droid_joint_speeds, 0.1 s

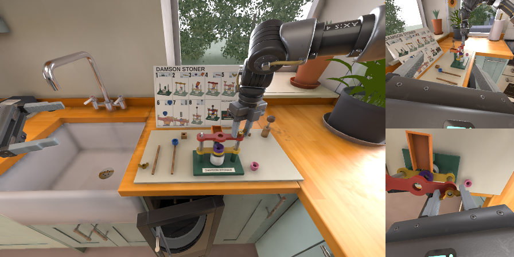R joints 129 20 -118 99 -71 34 -35, 526 -179 186, 0 0 -100, 34 -94 0, 42. L joints 19 61 32 122 -64 37 -111, 426 342 306, 40 -91 -7, -89 -37 -28, 110. Torso joints 847. Base. Camera 137 -1 510, 79 -1 -62, -1 -100 0

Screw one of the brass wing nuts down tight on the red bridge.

[-0.02, -0.04, 0.03, -0.01, -0.09, -0.01, 2.00, 0.67, 0.01, 0.00, -0.02, -0.01, 0.00, -0.01, -0.01, 0.00, 0.001, 0.000, 0.000, 0.00]
